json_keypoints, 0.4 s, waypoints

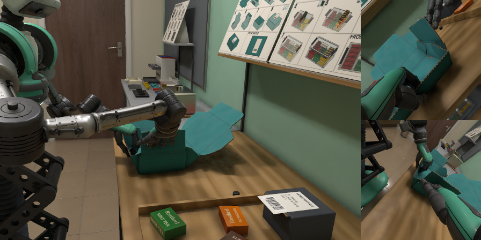R 451 -247 94, 0 0 -100, 3 100 0, 28, tips 56 104 74, 26 140 101, 5 153 102, -17 142 101, -40 121 88. L 399 -1 29, 21 -1 -98, -95 25 -20, 0, tips 15 -40 124, 20 -55 125, 4 -50 125, -11 -45 119, -28 -50 109. Base. Camera 313 -1041 459, 24 93 -28, 97 -24 3
{"right": {"points": [452.0, -246.8, 213.8, 450.7, -270.9, 93.9, 452.1, -223.2, 93.7], "thumb": [56.0, 104.0, 74.1], "index": [26.4, 140.4, 100.8], "middle": [4.7, 152.9, 102.3], "ring": [-16.9, 142.0, 101.3], "little": [-39.6, 120.7, 88.1]}, "left": {"points": [374.5, 0.5, 146.6, 389.7, 1.6, 27.1, 408.6, -3.4, 31.2], "thumb": [15.1, -40.2, 123.6], "index": [20.2, -54.7, 124.8], "middle": [4.2, -50.3, 125.2], "ring": [-11.4, -44.9, 119.4], "little": [-27.9, -50.3, 109.4]}, "base": [0.0, 0.0, 0.000]}

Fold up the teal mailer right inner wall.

{"right": {"points": [468.5, -180.4, 204.8, 467.3, -205.0, 84.8, 468.7, -155.6, 84.8], "thumb": [56.0, 104.2, 74.2], "index": [26.3, 143.1, 97.3], "middle": [3.9, 155.7, 98.8], "ring": [-17.2, 144.5, 96.9], "little": [-40.2, 122.6, 85.3]}, "left": {"points": [369.3, 2.2, 138.5, 388.6, 2.7, 19.6, 407.3, -2.3, 24.3], "thumb": [13.2, -64.3, 112.5], "index": [19.9, -40.8, 118.8], "middle": [4.8, -42.8, 121.3], "ring": [-11.9, -44.6, 119.7], "little": [-27.7, -51.1, 109.4]}, "base": [-0.1, 0.0, 0.000]}
